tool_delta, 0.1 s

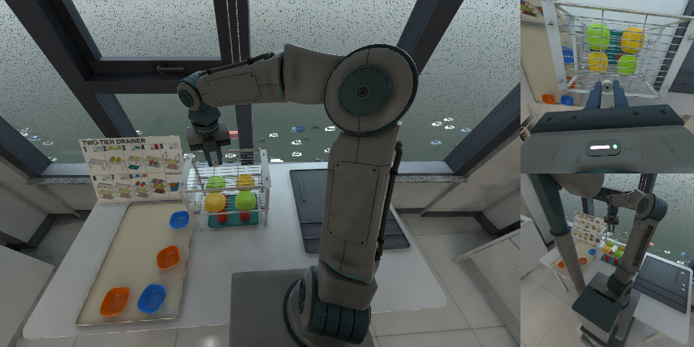R -142 434 435, 0 100 0, 97 0 25, 21. Base. Camera 790, 0 75 66, 100 0 0

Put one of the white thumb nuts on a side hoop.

R494444509500500462479 B500500500
